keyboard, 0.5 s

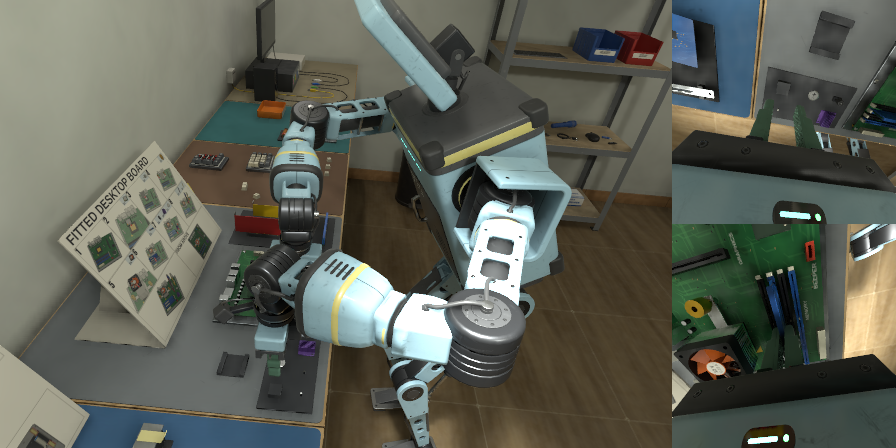R -47 721 766, 0 100 1, 100 0 -7, 4. L -62 667 518, 1 100 0, 7 0 100, 29. Base. Camera 764, 4 57 82, 100 -7 0

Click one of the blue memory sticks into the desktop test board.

R> a3 r4 w1 x4
